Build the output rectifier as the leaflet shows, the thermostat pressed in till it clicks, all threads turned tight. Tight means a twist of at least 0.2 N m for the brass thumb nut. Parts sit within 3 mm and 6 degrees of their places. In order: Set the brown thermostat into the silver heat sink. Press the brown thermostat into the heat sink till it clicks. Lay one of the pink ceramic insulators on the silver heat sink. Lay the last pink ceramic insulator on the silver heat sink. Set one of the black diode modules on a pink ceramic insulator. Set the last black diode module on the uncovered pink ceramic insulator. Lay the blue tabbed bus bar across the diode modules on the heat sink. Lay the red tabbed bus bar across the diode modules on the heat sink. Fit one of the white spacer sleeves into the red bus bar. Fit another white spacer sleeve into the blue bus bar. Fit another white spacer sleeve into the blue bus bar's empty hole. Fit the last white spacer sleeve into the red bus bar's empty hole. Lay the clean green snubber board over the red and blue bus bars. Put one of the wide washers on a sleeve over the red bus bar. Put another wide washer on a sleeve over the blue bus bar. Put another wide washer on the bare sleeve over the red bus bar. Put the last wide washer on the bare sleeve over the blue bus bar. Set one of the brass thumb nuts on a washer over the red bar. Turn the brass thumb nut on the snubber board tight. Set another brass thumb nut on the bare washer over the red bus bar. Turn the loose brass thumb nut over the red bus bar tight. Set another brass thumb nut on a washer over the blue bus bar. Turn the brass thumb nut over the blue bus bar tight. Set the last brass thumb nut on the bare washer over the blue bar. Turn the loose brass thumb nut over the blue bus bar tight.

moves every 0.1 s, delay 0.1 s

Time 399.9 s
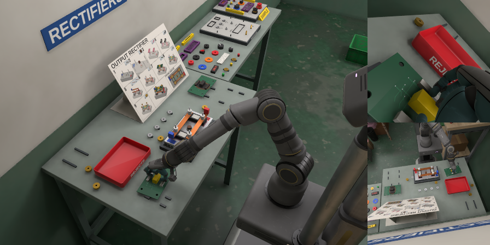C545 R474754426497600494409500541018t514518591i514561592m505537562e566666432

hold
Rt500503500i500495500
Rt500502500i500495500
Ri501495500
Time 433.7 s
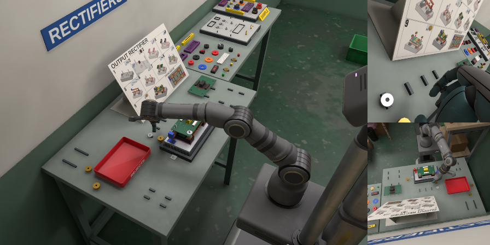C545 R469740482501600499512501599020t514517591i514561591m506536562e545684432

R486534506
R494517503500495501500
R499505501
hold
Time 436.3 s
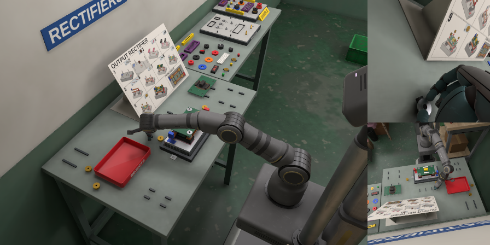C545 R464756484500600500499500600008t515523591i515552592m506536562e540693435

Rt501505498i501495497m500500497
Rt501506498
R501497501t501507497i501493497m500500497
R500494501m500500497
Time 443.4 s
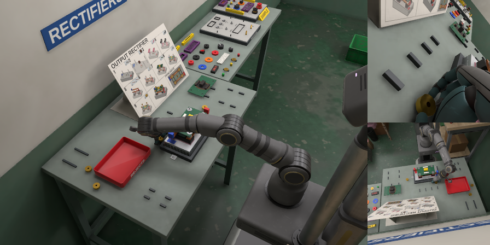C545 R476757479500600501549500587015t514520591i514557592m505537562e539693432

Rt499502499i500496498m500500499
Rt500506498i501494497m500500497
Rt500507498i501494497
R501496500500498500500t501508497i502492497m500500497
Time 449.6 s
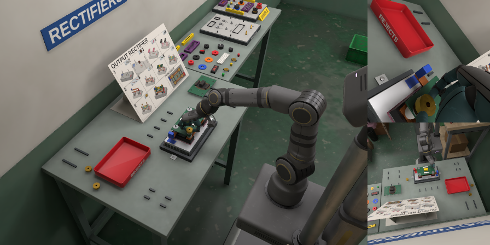C545 R506732468500600500406501533013t514521591i514555592m505538553e590657420

R501501499500543500500
R501501499500543500500
R501501499500547499500
R501501500500554499500
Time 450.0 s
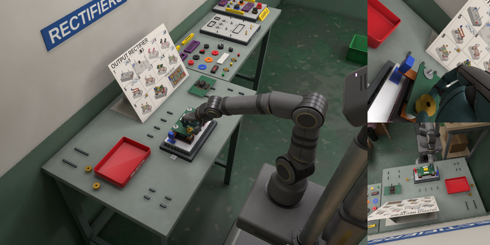C545 R506732467500600499434501575013t514522591i514556592m505538553e591656416

R500500500501562499500
R500500500502568499500
R499500500502571500500
R499500500501572500500
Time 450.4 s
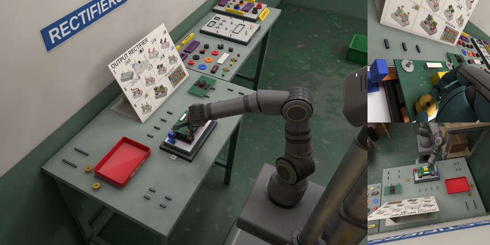C545 R507732467500600498501502600013t514522591i514556592m505538553e584658425

R499500500501573499500
R499500499500573499500e450535531
R499500499499573500500
R500501500498573502500e463529511
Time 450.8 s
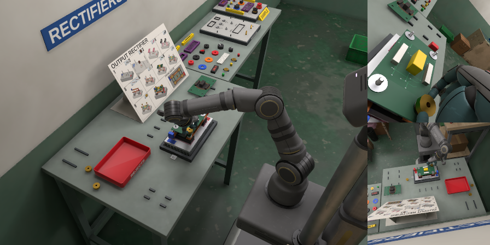C545 R506732467498600500577502564013t513522591i514556592m505538553e567667437

R499500500498565503500e471521499
R499500500499544502500
hold
hold
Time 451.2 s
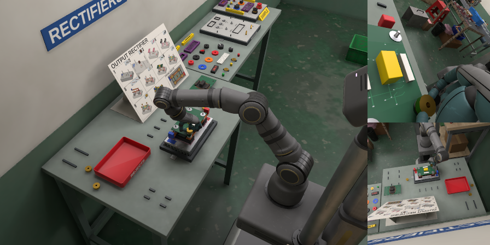C545 R506732466495600500600505504013t513521591i514555591m505538553e557675439

hold
hold
R499500501500498500500t501506498i501493498
R499500501500495500500t500501500i500498500e499498493
R499500501500483499500t500499500i500501500e500495488
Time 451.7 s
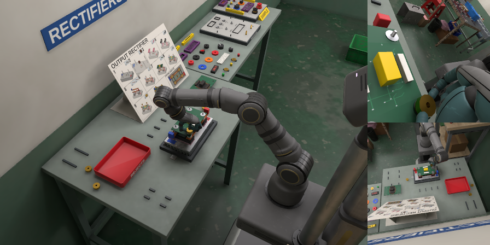C545 R506732466495600500600505499013t514521591i514555592m505538553e556675439

R499500501500469498500t500498500i500501500
R500499501501453497500t499497500i500502500
R500497501501441496500t499497500i500502500
R501497501502433497500t499496499i499505499m500499502
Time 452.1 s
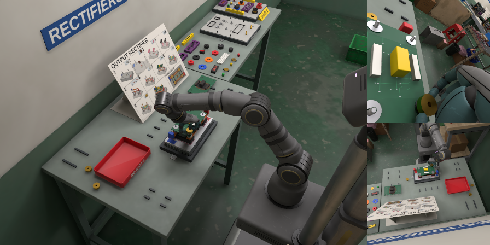C545 R506732467497600499593503537017t513519591i514558592m505538553e557672435

R500498501501430498500t500498499m500500505
R501499501501430500500m500500506
R500499501500430500500i500501500m500500505
R501500501500430500500m500500504
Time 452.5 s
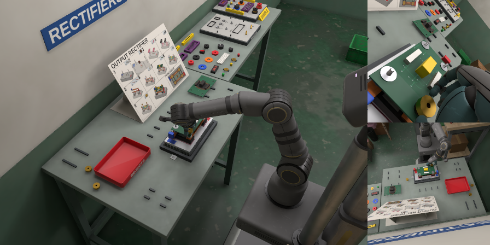C545 R506731467500600499536501593021t513516590i514562591m505538557e571663428

R500500501500430500500m500499504
R500500501500435500500
R499500501500440501500
R499499501500446501500
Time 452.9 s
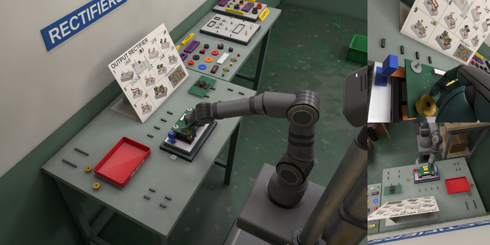C545 R506731467501600499458501591021t513516590i514562591m505537562e587657419

R498499502500450501500
R498499503501454501500
R498499503501455501500
R499499501500453500500
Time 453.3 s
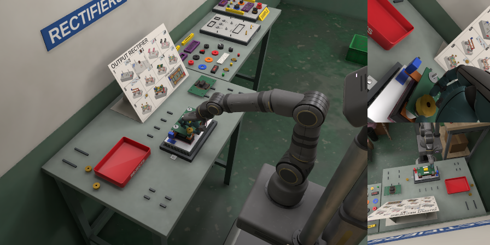C545 R506731467501600499415501552021t513516590i514562591m505536562e592656418

R498499500500449501500
R497499500500444501500
R497499500500438502500
R498499500500433501500e468513539
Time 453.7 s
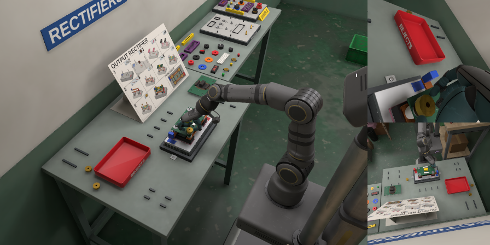C545 R506731467501600500400501504021t513516590i514562591m505536562e588657423

R499500500500430501500
R499500500499429500500
R500500499499429500500
R500500499500430500500
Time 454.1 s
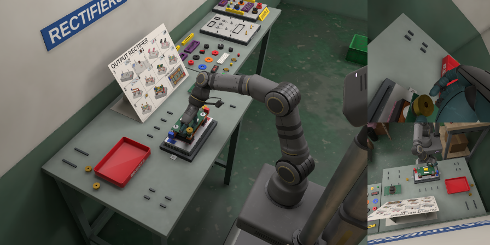C545 R505731467500600501436501423021t513516590i514562591m505536562e577663436

R501500499501430500500
R501500499502430500500
R502501499504430500500
R501501499505431501500
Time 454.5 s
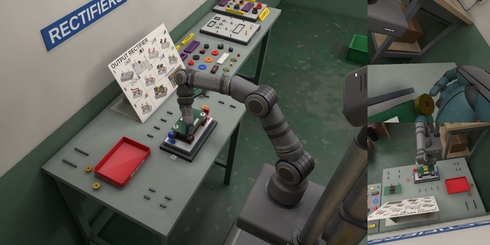C545 R505731467499600502514502401021t513516590i514562591m505536562e564673447

R501501499504431501500
R501501499502443501500
R501500500501464500500
hold
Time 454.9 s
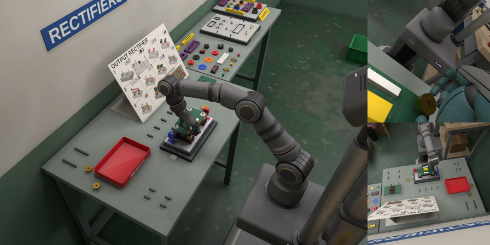C545 R506732467495600504578506438021t513516590i514562591m505536562e556679445

R500499500
hold
R500500500
hold
